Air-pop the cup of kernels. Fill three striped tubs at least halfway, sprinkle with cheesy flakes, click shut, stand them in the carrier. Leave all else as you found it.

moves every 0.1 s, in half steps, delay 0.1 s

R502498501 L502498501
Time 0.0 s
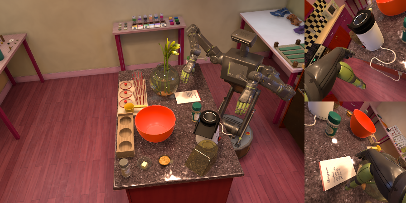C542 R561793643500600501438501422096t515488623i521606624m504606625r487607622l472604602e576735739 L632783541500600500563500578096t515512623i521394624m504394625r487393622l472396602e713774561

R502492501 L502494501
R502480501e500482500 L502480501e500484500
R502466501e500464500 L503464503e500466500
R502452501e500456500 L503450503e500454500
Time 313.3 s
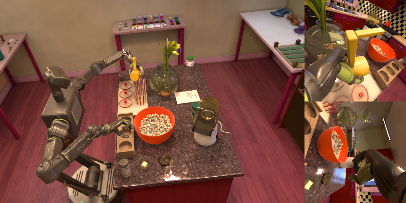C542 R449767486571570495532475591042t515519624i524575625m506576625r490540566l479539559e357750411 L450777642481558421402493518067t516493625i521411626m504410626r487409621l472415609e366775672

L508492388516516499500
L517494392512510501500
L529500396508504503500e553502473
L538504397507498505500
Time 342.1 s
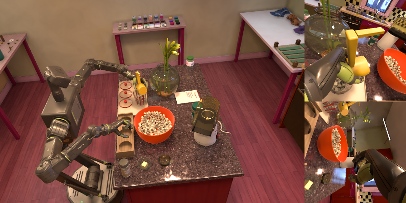C542 R449767486571570495532475591042t515519624i524575625m506576625r490540566l479539559e357748411 L462792617526559424408492462067t517493625i521411626m504410626r487410621l472415609e356766675

L491498516470488484500
L491496516471488482500
L491494513471488482500
L489492512472490480500
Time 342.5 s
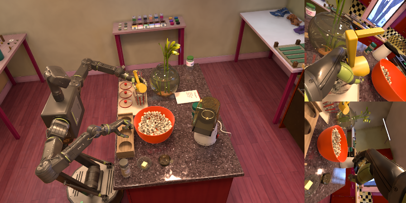C542 R449767486571570495532475591042t515519624i524575625m506576625r490540566l479539559e357748411 L461791621539537416411494456067t517493625i521411626m504410626r487410621l472415609e349766676

L489492512474488482500
L490490510474488482500
L490488510477488481500
L491490509481492485500
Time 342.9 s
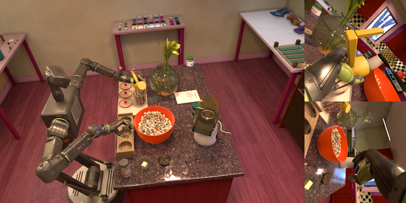C542 R449767486571570495532475591042t515519624i524575625m506576625r490540566l479539559e357748411 L459788623550513414414496449067t517493625i521411626m504410626r487410621l472415609e345765677

L494492505488494489500
L496494502492496494500
hold
hold
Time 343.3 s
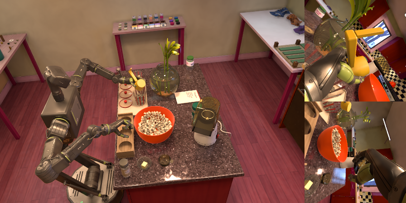C542 R449767486571570495532475591042t515519624i524575625m506576625r490540566l479539559e357748411 L459787625555499417417498445067t517493625i521411626m504410626r487410621l472415609e345766677

hold
hold
L497496498
L498496496
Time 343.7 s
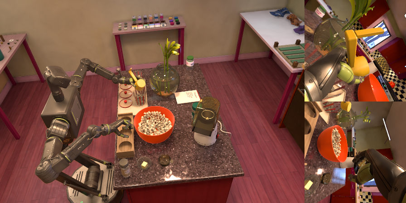C542 R449767486571570495532475591042t515519624i524575625m506576625r490540566l479539559e357748411 L459787625555499417417497445067t517493625i521411626m504410626r487410621l472415609e345766677

hold
hold
hold
hold
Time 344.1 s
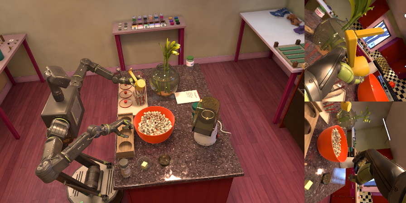C542 R449767486571570495532475591042t515519624i524575625m506576625r490540566l479539559e357748411 L459786625555499417417498445067t517493625i521411626m504410626r487410621l472415609e345766677

hold
hold
hold
hold
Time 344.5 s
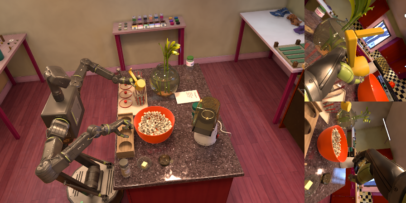C542 R449767486571570495532475591042t515519624i524575625m506576625r490540566l479539559e357748411 L459786625555499417417497445067t517493625i521411626m504410626r487410621l472415609e345766677

hold
hold
hold
hold
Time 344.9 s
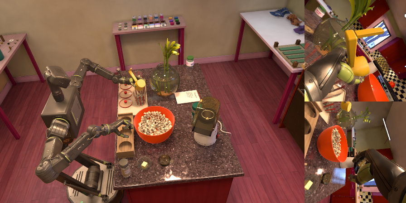C542 R449767486571570495532475591042t515519624i524575625m506576625r490540566l479539559e357748411 L459786625555499417417497445067t517493625i521411626m504410626r487410621l472415609e345766677

hold
Le501502498
Le501502498
Le503500500
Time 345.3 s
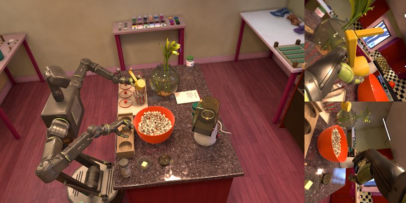C542 R449767486571570495532475591042t515519624i524575625m506576625r490540566l479539559e357748411 L459786625555499417417498445067t517493625i521411626m504410626r487410621l472415609e345766677

L498496499e503500500
Le503500500
Le501502498
L497498498e500500500
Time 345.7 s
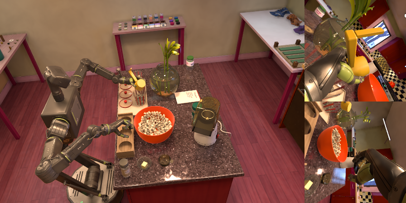C542 R449767486571570495532475591042t515519624i524575625m506576625r490540566l479539559e357748411 L459786625555499417417497445067t517493625i521411626m504410626r487410621l472415609e345766677

L497498498e500500500
Le500500500
Le500502500
Le500500500
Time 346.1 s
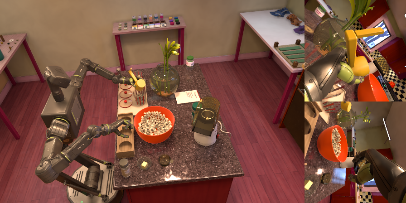C542 R449767486571570495532475591042t515519624i524575625m506576625r490540566l479539559e357748411 L459786625555499417417497445067t517493625i521411626m504410626r487410621l472415609e345766677

Le500500500
L497496498504502501500e500498500
L497492493509508504500e498496499
L499484487514512508500e497496500
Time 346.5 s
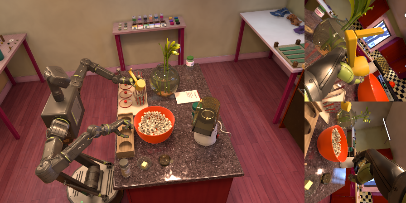C542 R449767486571570495532475591042t515519624i524575625m506576625r490540566l479539559e357748411 L459786624555500416416498445067t517493625i521411626m504410626r487410621l472415609e345766677

L499480480521518512500e497496500
L497476476524520514500e500496500
Re502500501 L500476476529522518500e504606488
L502472472537526521500e519606487
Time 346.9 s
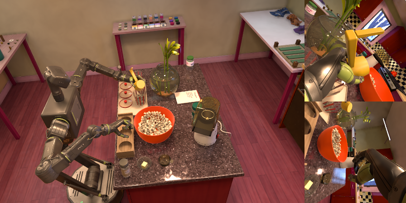C542 R449767486571570495532475591042t515519624i524575625m506576625r490540566l479539559e357748411 L458784620545512411411498455067t517493625i521411626m504410626r487410621l472415609e345765677

Re498504499 L503470468545528527500e531512497
L506464460552532534500e545492495
Re500494500 L510462451561536538500e563430490
L517468444568540538500e585378476
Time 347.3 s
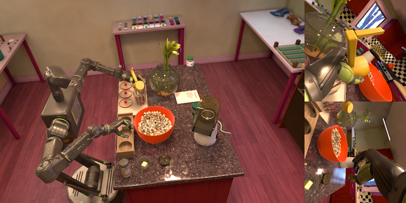C542 R449767486571570495532475591042t515519624i524575625m506576625r490540566l479539559e357748411 L458781615534516407406502465067t517493625i521411626m504410626r487410621l472415609e348764676

Re499508502 L524480434574542537500e611334453
Re498510503 L528478432575540533500e614334435
L530486436565532526500e600364423
L524478431541524514500e578414427
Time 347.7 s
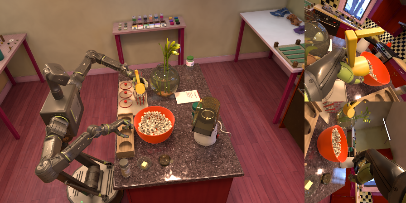C542 R449767486571570494532475591042t515519624i524575625m506576625r490540566l479539559e357747411 L462779602504545411400498495067t517493625i521411626m504410626r487410621l472415609e367740669

L518486425529522511500e572444428
L521486422524520507500e569450422
Re498504506 L526494411520512507500e569456416
Re499508504 L530502401515506506500e564468413
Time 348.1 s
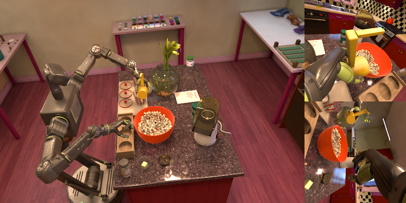C542 R449767486571570495532475591042t515519624i524575625m506576625r490540566l479539559e357747411 L467777587484564425401491513067t517493625i521411626m504410626r487410621l472415609e383723653

Re498510506 L531508397515500506500e559480409
Re497504505 L530504394515498506500e553486407
Re497504505 L529504393517496507500e549494402
Re498502506 L529504396519494508500e543502403
